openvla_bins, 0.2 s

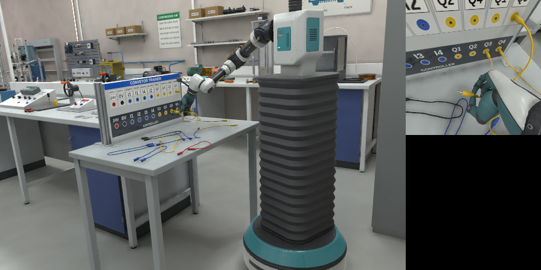R -138 -129 2046, -31 94 -16, -31 6 95, 0, tips 18 35 106, 19 57 108, 6 45 63, -10 43 56, -22 42 51. Base. Camera 1256, -6 -97 -25

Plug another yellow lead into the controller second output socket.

128 121 137 139 152 142 0 128 129 127 128 126 127 128 128 128 128 128 128 128 128 128 128 128 128
